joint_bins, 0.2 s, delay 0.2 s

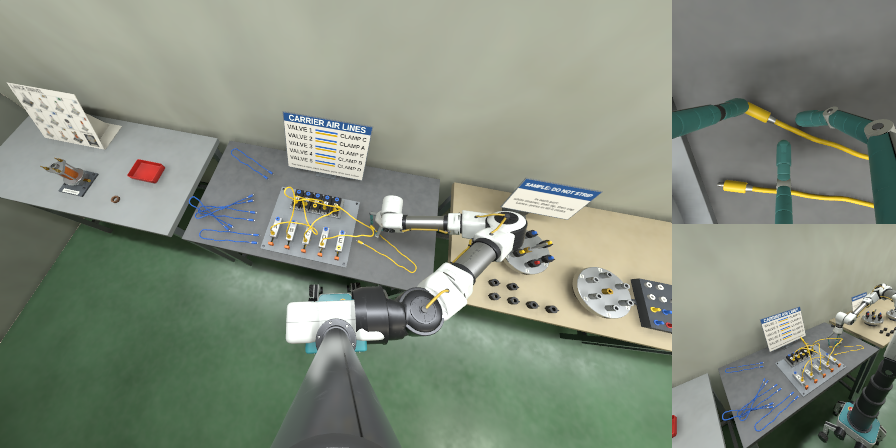R joints 84 59 -122 127 62 -62 -140, 419 -238 30, 3 2 -100, -81 -59 -3, 45, tips 0 -47 200, 17 10 199, -17 10 199. Torso joints 501. Base. Head -2 69. Camera 31 -12 1140, 36 -1 -93, -4 -100 0

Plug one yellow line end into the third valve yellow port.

126 126 128 125 127 130 127 65 128 128 128 128 128 128 128 128 128 128 128 128 128 128 128
